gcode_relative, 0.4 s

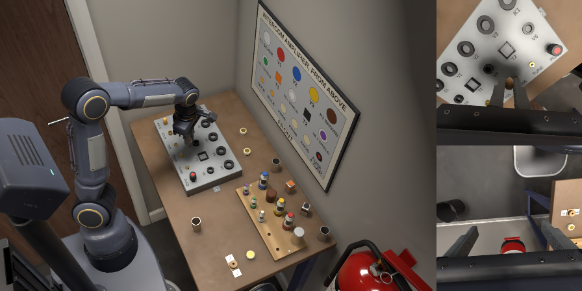R 330 -300 222, 0 0 -100, -3 100 0, 110. L 404 357 136, 0 -1 -100, -74 -67 0, 14. Camera 166 -464 1224, 23 56 -80, 92 -39 0

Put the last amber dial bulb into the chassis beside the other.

T2 G91 G1 X-26.2 Y85.9 Z-10.6 A0.2 B0.0 C24.3 S8.4
